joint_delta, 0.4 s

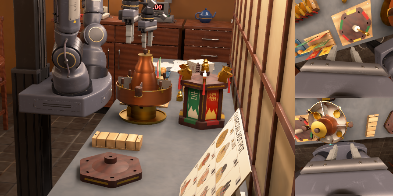R joints -10 7 39 111 -17 80 56, 271 -55 359, -1 0 -100, -1 -100 0, 42. L joints 25 -5 -7 116 -20 60 -47, 284 409 261, 0 0 -100, -41 -91 0, 44. Torso joints 529. Base. Camera 560 -1842 651, -11 95 -28, 99 13 4

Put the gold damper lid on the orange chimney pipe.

done
